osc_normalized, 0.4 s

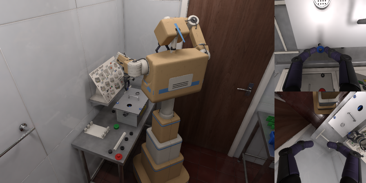R 349 -118 578, 0 0 -100, 9 100 0, 33, tips 0 -25 130, 0 24 130. L 469 188 219, -1 0 -100, -71 70 0, 18, tips 0 18 146, 0 -17 147. Base. Camera -958 675 1173, 77 -32 -55, -38 -92 0

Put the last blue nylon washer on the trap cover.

[0.000, 0.000, 0.000, 0.000, 0.000, 0.000, 0.49, 0.000, 0.000, 0.000, 0.000, 0.000, 0.000, 0.000, -0.004, -0.050, 0.000, 0.000, 0.000, 0.94, 0.000, 0.000, 0.000, 0.000, 0.000, 0.000, 0.000, 0.000, 0.000]
